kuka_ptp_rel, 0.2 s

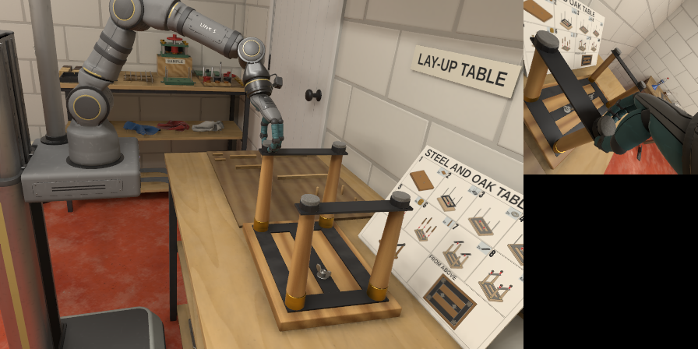R joints 5 20 -25 91 -25 51 65, 467 -278 260, 0 2 -100, 18 -98 -2, 29, tips 12 18 104, 20 60 105, 5 59 104. Torso joints 583. Base. Camera 168 -1115 571, 30 87 -40, 95 -29 9

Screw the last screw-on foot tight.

PTP_REL {A1 1.35, A2 11.51, A3 -2.26, A4 -16.24, A5 6.51, A6 19.08, A7 14.58}
GRIP(13.1)
SET_thumb({thumb_x 0.6, thumb_y 8.0, thumb_z -2.7})
SET_index({index_x -0.1, index_y -2.8, index_z -0.9})
SET_middle({middle_x -0.2, middle_y -3.6, middle_z -1.1})
